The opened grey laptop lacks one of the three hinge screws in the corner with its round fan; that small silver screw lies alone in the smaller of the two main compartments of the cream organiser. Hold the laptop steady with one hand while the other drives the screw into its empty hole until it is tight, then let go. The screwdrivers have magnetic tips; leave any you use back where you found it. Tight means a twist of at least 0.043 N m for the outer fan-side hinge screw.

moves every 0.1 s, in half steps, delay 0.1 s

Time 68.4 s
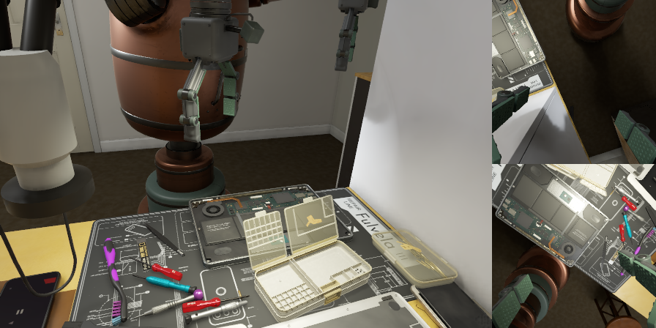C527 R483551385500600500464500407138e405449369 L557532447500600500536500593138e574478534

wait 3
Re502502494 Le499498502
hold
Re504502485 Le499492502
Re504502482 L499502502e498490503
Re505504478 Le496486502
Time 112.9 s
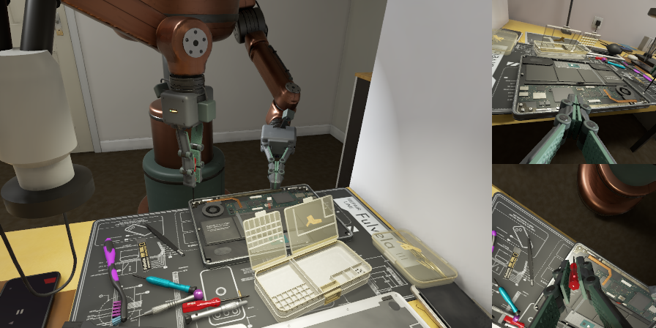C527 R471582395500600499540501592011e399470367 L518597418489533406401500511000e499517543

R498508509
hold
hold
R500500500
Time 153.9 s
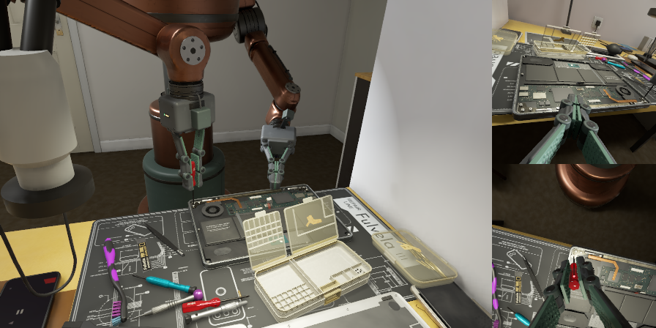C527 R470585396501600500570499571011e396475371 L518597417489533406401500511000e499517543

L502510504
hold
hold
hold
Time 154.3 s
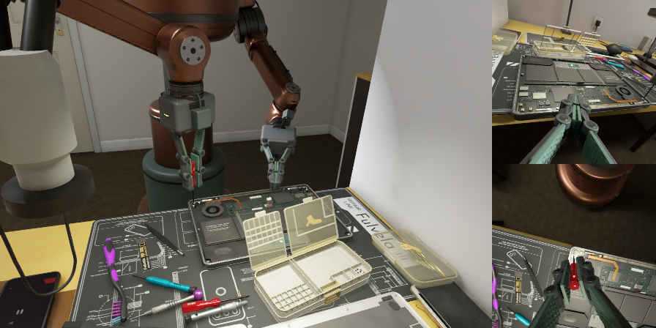C527 R470585396501600500570499571011e396475371 L518597417489533406401500511000e499517543

hold
hold
hold
R503494500500502500500
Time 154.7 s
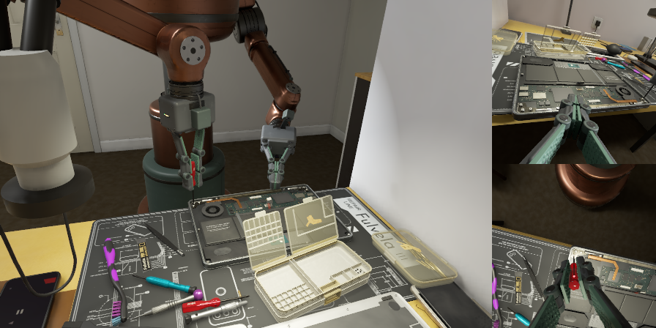C527 R470585396501600500570499571011e396475371 L518597417489533406401500512000e499517542

R507484501500508500500 L502508504503498500524
R526468503500526500500 L500506503
R551452507500546500500e515520507 L499502504
R581444514500574500500e533548519 L498496503
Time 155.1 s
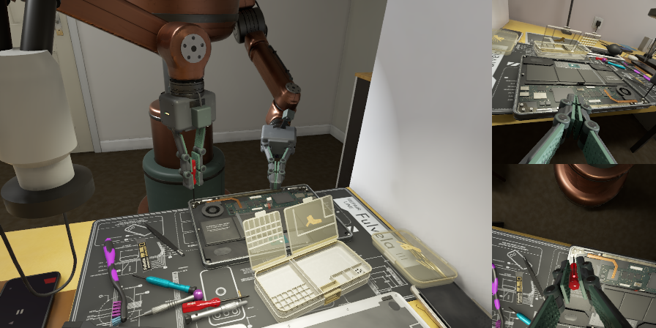C527 R472582396501600500574499567011e396475371 L518597418490533406401500511006e499517543

R603442518500596503500e550570530 L500486503501500498500
R619444521500610503500e567586541 L506470502497502498500
R625444520500618503500e581592549 L514454501491500498500
R629448521502620501500 L524440502484502498500
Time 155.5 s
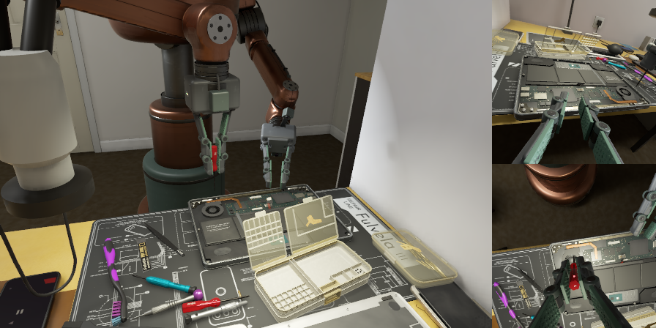C527 R487574398500600500597500525011e405486376 L518595418490533406401500511024e501517547

R629452521504622498500 L531432499477500497500
R629458521505622497500 L540424501470500496500
R628462522508622493500 L543424501468500495500
R625466523508620493500 L542426502468500495500
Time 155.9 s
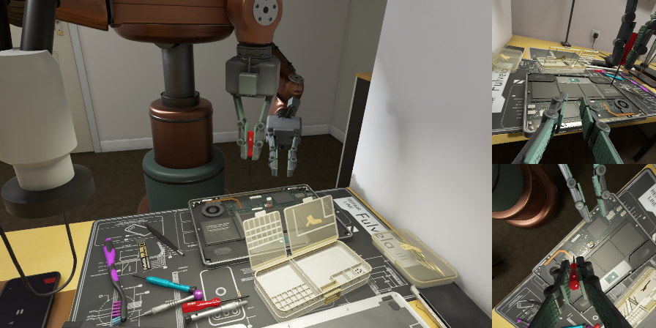C527 R506567401501600502593500464011e419499385 L523585418490523403401503511024e499518549

R619468521508614493500 L537434501471500495500
R599474517507594495500e580550569 L529450502477500497500
R574480513505570497500 L520464501484500498500
R545488508502542497500
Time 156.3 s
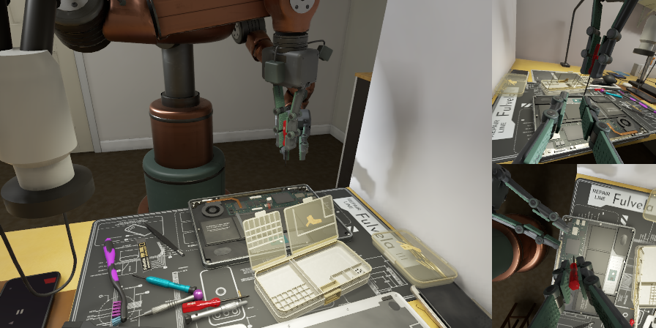C527 R523562404506600504559500419011e432507395 L528575418490509401401507510024e498518547

L506488499
L503496500497500500500
hold
L500500500
